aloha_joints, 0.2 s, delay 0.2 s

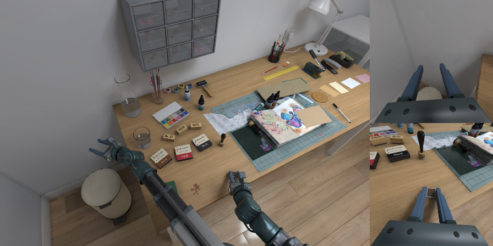R joints -58 10 14 137 54 57, 457 243 18, 78 21 -59, 27 -96 1, 23. L joints 60 78 69 -53 -27 -125, 352 873 93, 13 95 -28, 99 -14 -1, 44. Torso joints 420. Camera 38 325 845, 59 21 -78, 33 -94 -1
[1.052, 0.078, 0.069, -0.921, -0.471, -2.173, 0.55, -1.020, 0.010, 0.014, 2.391, 0.940, 0.998, 0.29, 0.420]

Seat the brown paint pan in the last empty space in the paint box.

[1.052, 0.078, 0.069, -0.921, -0.471, -2.173, 0.55, -1.048, 0.007, 0.011, 2.162, 0.856, 1.168, 0.22, 0.420]
